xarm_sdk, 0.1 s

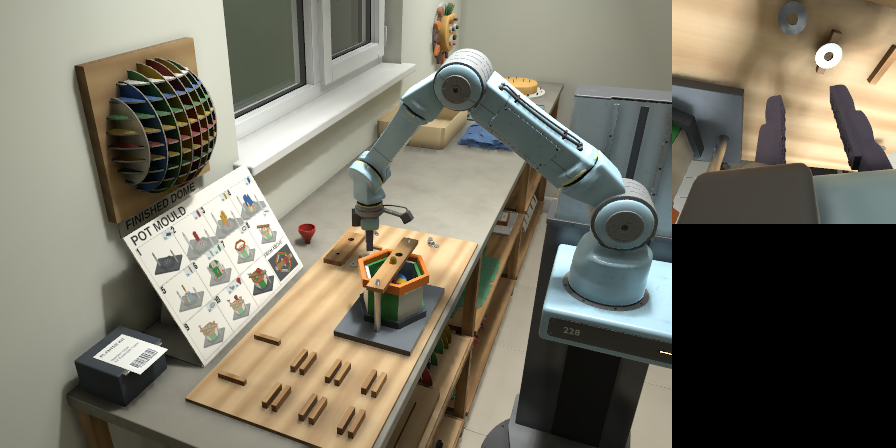R 47 -537 76, 0 1 -100, -91 -42 0, 34. Base. Camera 1232 -65 784, -80 -38 -45, -42 91 -2
arm.set_servo_cartesian([47.4, -537.1, 75.8, -179.8, 0.4, -65.5])
arm.set_gripper_position(404)
base.move(0.0, 0.0, 0.0)

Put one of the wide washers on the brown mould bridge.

arm.set_servo_cartesian([31.4, -552.5, 50.9, -180.0, 0.0, -73.1])
base.move(-0.1, 0.0, 0.0)
